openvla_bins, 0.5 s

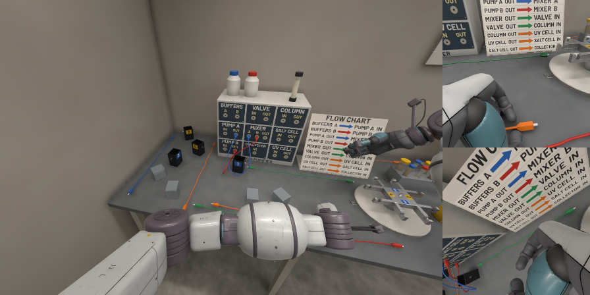R 487 8 629, -95 23 20, 27 36 89, 7, tips 24 39 133, 26 78 135, 8 54 92. L 435 313 623, 48 75 45, -8 55 -83, 7, tips 25 -39 133, 27 -78 135, 8 -55 92. Base. Camera 1413, 0 -82 -58

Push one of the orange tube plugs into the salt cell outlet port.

128 128 128 128 128 128 15 128 128 128 128 128 128 128 128 128 128 127 126 128 128 128 0 130 107 118 131 147 118 128 127 123 128 128 128
